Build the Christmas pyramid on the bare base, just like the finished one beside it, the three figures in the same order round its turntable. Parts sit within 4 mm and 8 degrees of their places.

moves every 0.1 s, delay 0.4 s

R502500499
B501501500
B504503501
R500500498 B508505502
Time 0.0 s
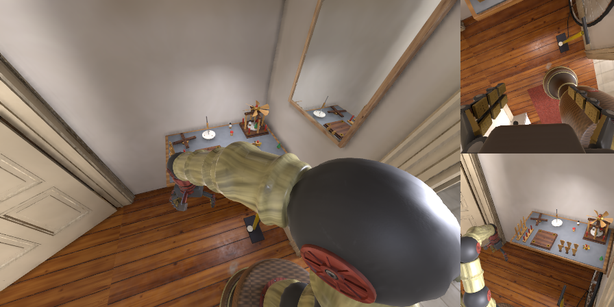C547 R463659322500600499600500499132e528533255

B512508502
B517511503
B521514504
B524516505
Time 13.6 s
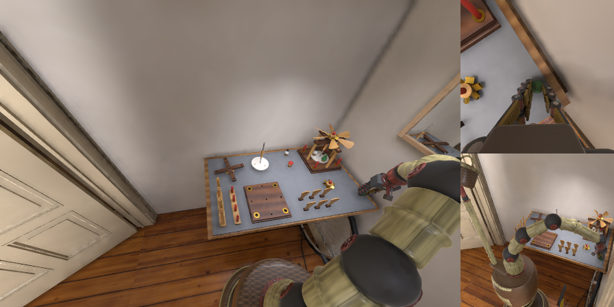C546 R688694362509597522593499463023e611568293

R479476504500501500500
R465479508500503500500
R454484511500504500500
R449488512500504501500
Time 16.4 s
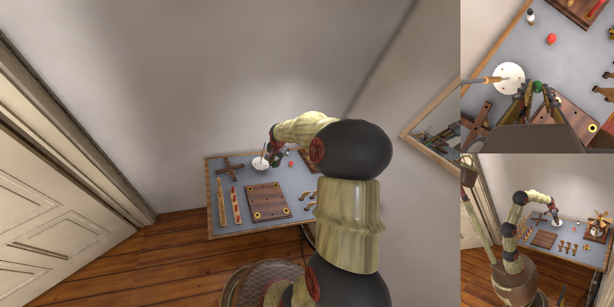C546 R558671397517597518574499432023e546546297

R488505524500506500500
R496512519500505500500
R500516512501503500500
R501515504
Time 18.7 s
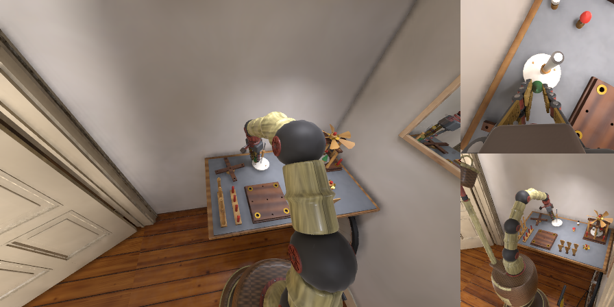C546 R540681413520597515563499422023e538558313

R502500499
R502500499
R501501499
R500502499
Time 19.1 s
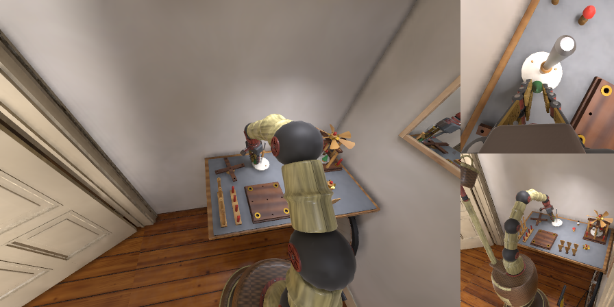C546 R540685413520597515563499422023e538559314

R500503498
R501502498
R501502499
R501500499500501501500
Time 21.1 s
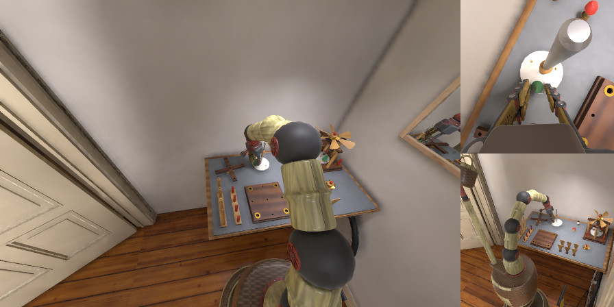C546 R540686412519597515562499422037e538560315

R519489471500506502500
R530492473499509502500
R541495478499511503500
R549495483499513503500
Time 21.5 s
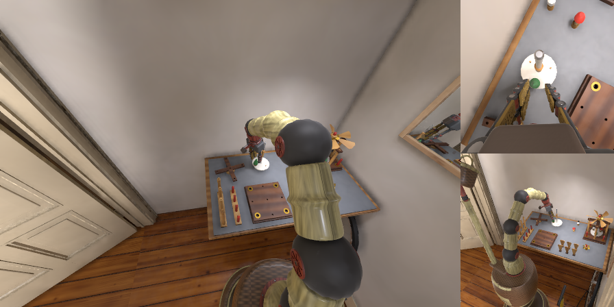C546 R540676409519597515562500422037e539554308

R553495486499513503500
R553495488499513503500
R553495489499514503500
R553495489499514503500
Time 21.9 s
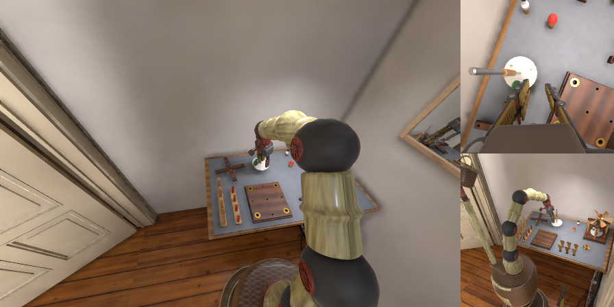C546 R552673398518598513552502415037e545548301

R553495489499514503500
R553495489500514503500
R553496489500513502500
R552496489499513502500
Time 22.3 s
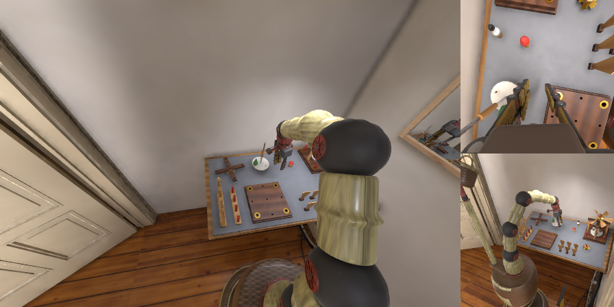C546 R574672393515599508534503406037e554547298

R552496489499514503500
R552495489499514503500
R552495489500513502500
R551496489500513502500
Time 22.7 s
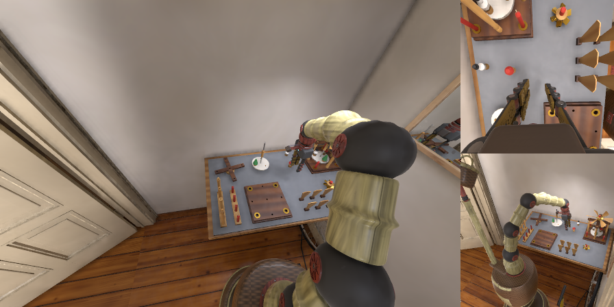C546 R600670388510599505511503401037e566549298

R550497489499514503500
R548497490499513503500
R542500491500511502500
R534503492500509501500
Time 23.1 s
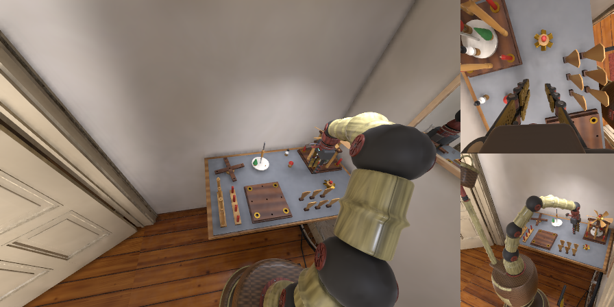C546 R619669385506600502493503400037e574551299

R524508494500507500500
R515512496500505500500
R507513498
R502510499
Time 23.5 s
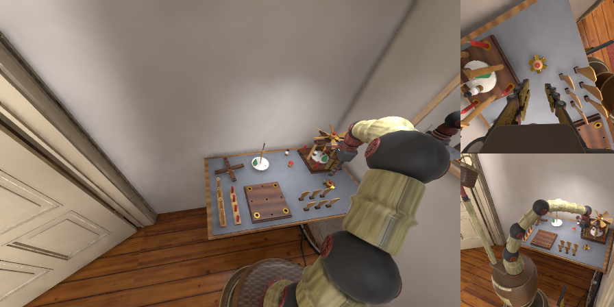C546 R640669381501600500474501403037e586556301

R499505499
hold
hold
hold
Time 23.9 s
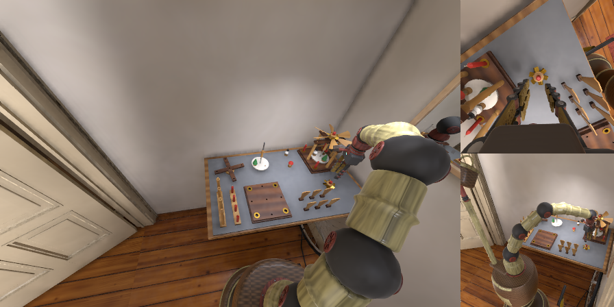C546 R648674380500600500467500406037e591560302

hold
R498498499
R497498499
hold
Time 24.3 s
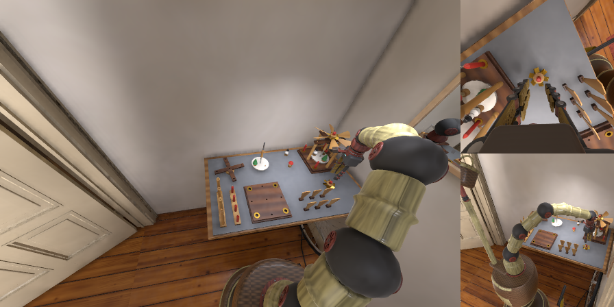C546 R648676380500600500467500406037e591560303

hold
hold
R500505498500500500493
R500513497
R500520496
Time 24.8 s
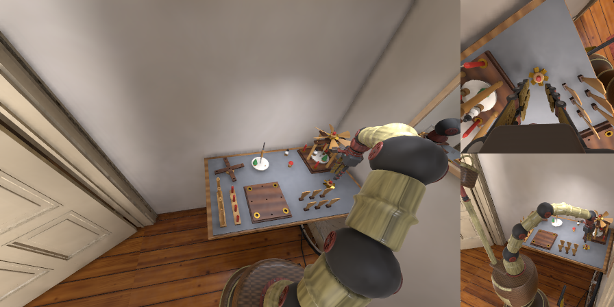C546 R647676380500600500467500406037e591560303

R501522496
R501522496
R500518497
R499512498
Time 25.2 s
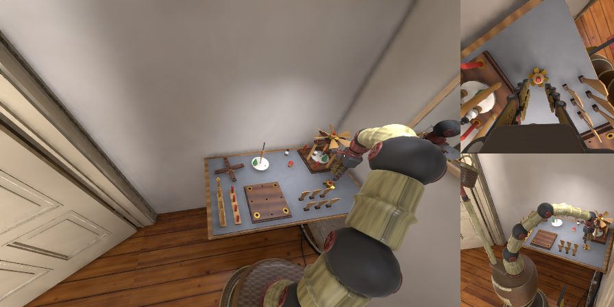C546 R648680379500600500467500406034e592562304

R498507499
R498503499
hold
hold
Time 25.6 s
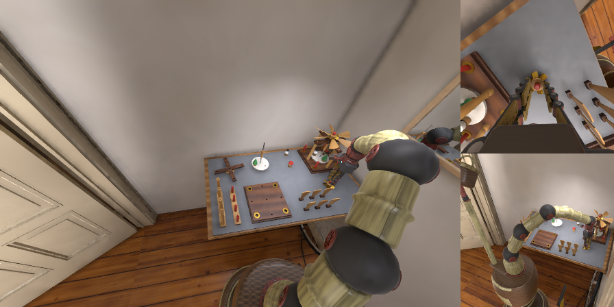C546 R648690378500600500467500406030e594566306

hold
R499498499500500500470
hold
hold
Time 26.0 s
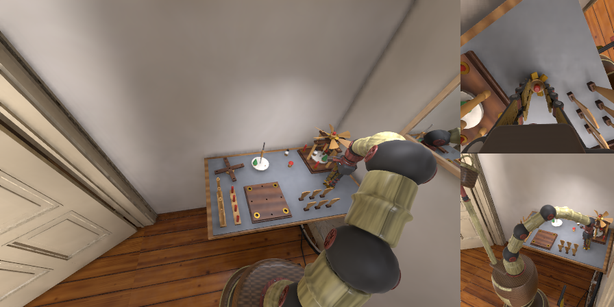C546 R648692378500600500467500406030e594566306

hold
hold
hold
hold
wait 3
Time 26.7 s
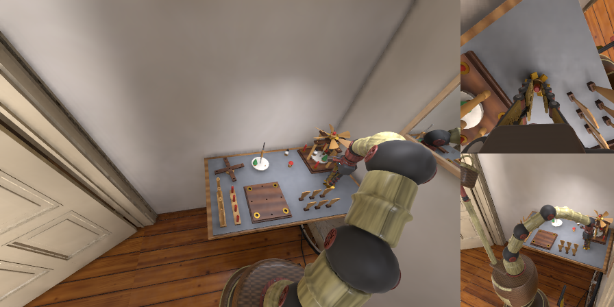C546 R648692378500600500467500406015e594566306

R500494498
R502487497
R507484493500499500500
R516486486500497500500
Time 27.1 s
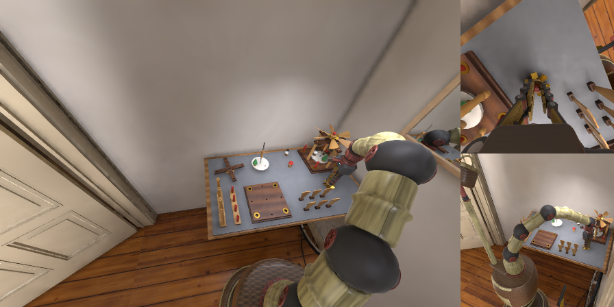C546 R648692378500600500467500406014e594566306

R524492480500496500500
R528496477500496500500
R526502479500496500500
R520506484500497499500
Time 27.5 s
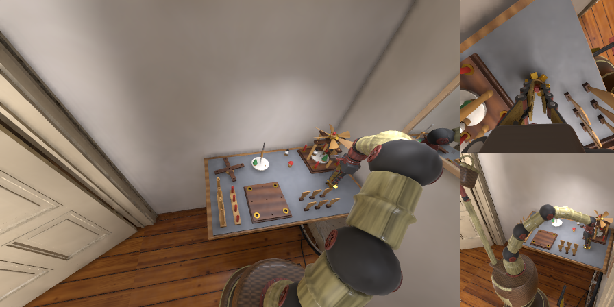C546 R651687376500600500468500405013e594564304

R512508490
R504509495
R500507498
hold
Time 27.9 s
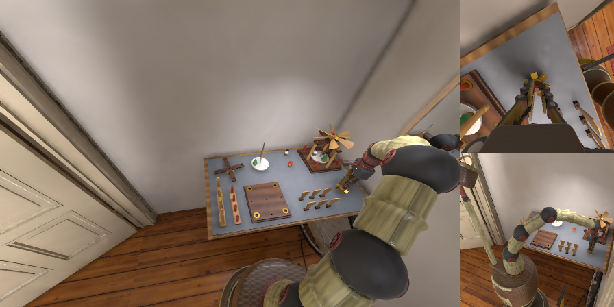C546 R663688367500600500474500403013e600565300

hold
hold
R499498499500499500513
hold
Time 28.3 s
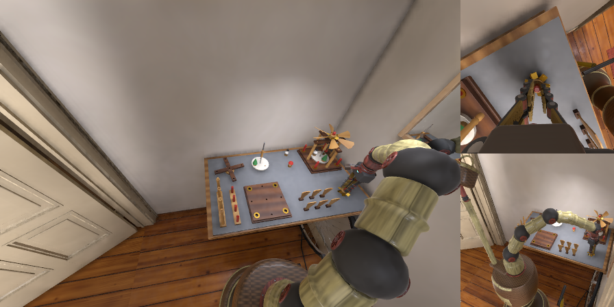C546 R664692366500600500475500403013e602567301

R499498499500500500500
hold
hold
hold
hold
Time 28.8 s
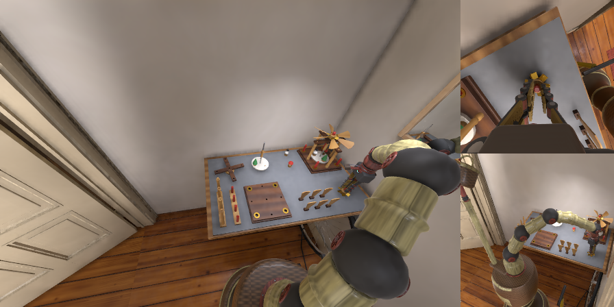C546 R664692366500600500475500403013e602567301

hold
R499493499
R499485499
R496476498500500499500
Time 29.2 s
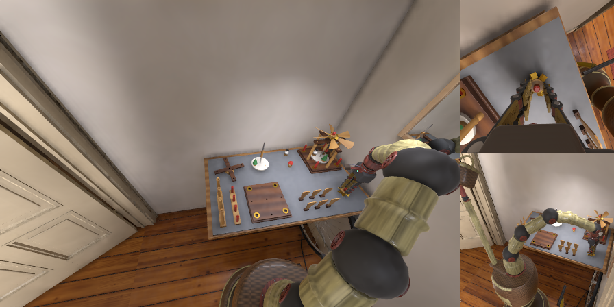C546 R664691366500600500475500403026e602567301

R492471496500499497500
R484468493500497493500
R472469487500496489500
R462472484500495485500
R457475481499494483500
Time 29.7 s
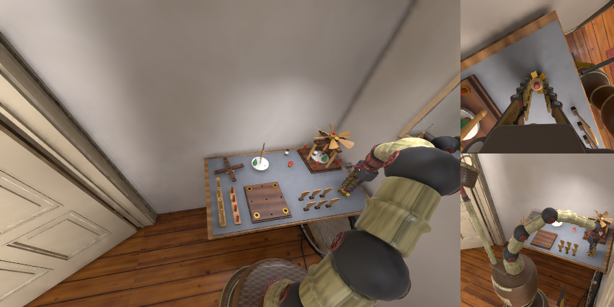C546 R664687366501600500475500403026e600564299

R454479481499493482500
R454484481499493482500
R453488481499493482500
R452492480499493482500
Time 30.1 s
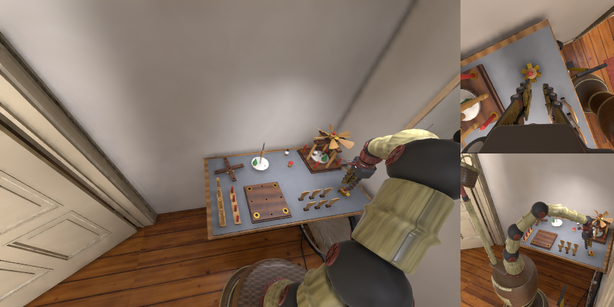C546 R653674361517599501481504402026e585551290

R451494480499494482500
R451494480499494483500
R452495481499494483500
R453496482499494483500
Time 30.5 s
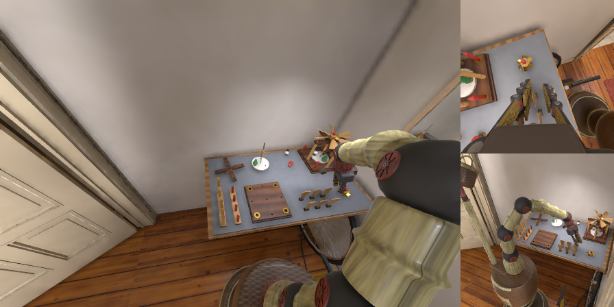C546 R632667353546589504495507400027e561541274

R457498483499495485500
R464501485499496487500
R473506488499497490500
R481512492499497493500
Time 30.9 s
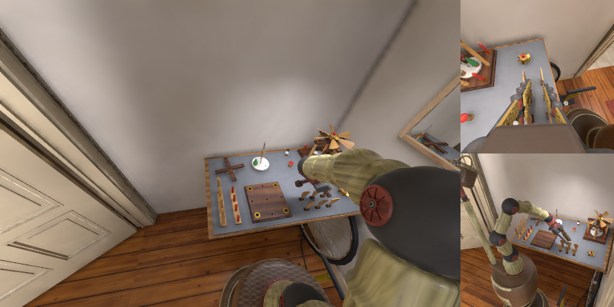C546 R611665345568573509507506400026e550541263

R489518495499499496500
R496522498
R500524499500500500500
R501523499
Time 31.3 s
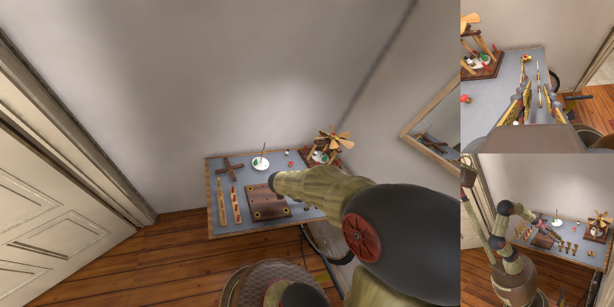C546 R598665340579560514514504401026e547544263

R500519499
R500514499
R501508499
R501503499
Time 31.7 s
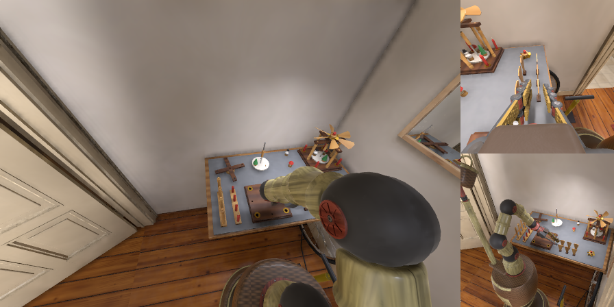C546 R594676338581556514515503401026e544550272

hold
hold
hold
hold
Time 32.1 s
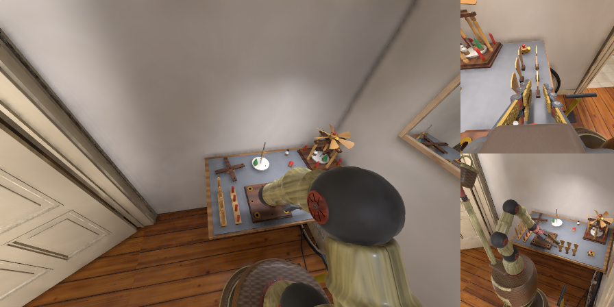C546 R594682338581557514515503401026e544552276

hold
R502499499
R503499499
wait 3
R504497500
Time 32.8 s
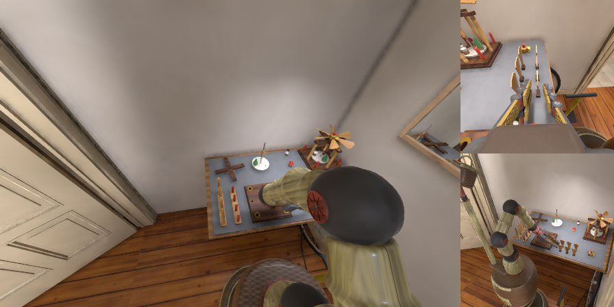C546 R595682339581557514515503401026e544552276

R506495500
R505496499
hold
hold
hold
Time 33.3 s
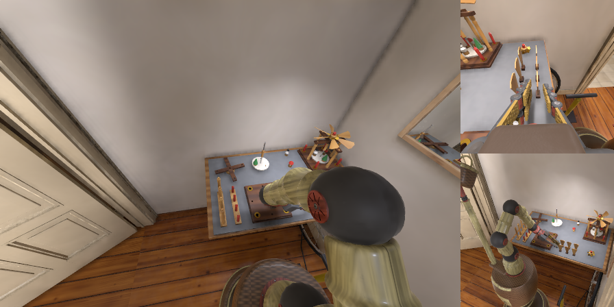C546 R596682339581557514515503401026e545552275

R501498500500500500474
R501498499
hold
hold
hold
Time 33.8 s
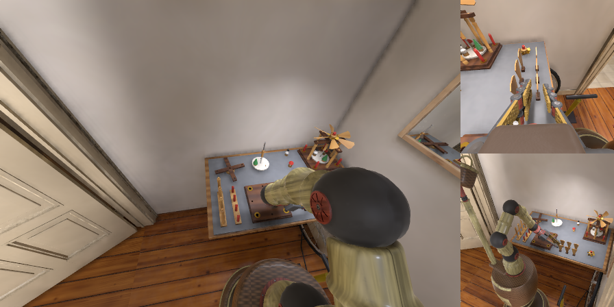C546 R596681339581557514515503401026e545552275

hold
hold
hold
hold
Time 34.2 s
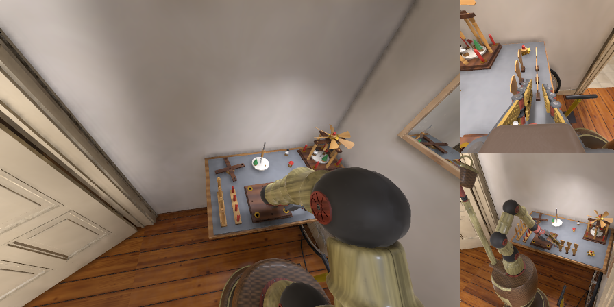C546 R596681339581557514515503401020e545552275

hold
hold
hold
R501496499
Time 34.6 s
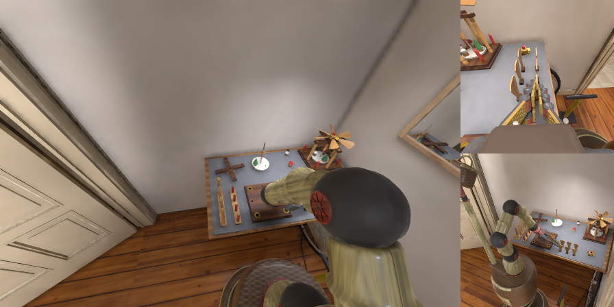C546 R596681339581557514515503401002e545552275

R501490499
R500483499501502502500
R500478498502505504500
R501470497504510508500
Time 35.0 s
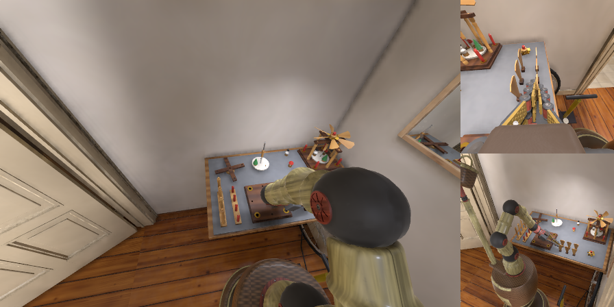C546 R596681339581557514515503401002e545552275

R503460496506516514500
R507456493508521519500
R513458488509525522500
R521469482510527523500
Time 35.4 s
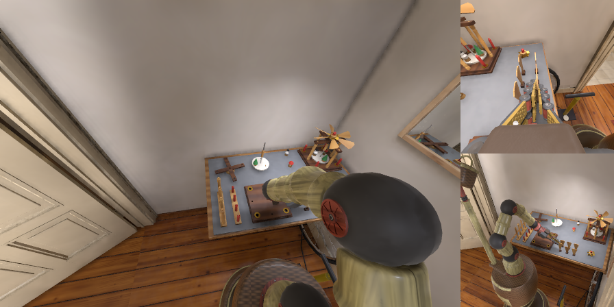C546 R596674338579560512510506401002e546548270

R529483478510528524500
R534495476510528523500
R536501477510528523500
R536505479510528523500
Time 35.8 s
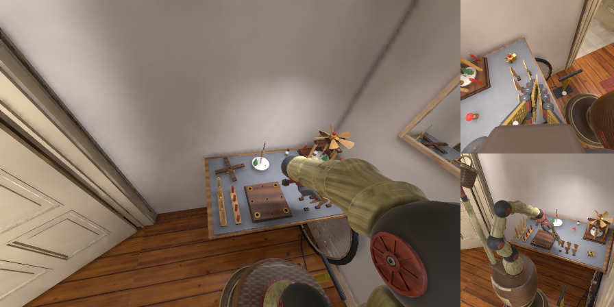C546 R600656335560580498475516404002e548539255

R536507483511528522500
R535509486511528521500
R534510489511527522500
R533512493512527522500
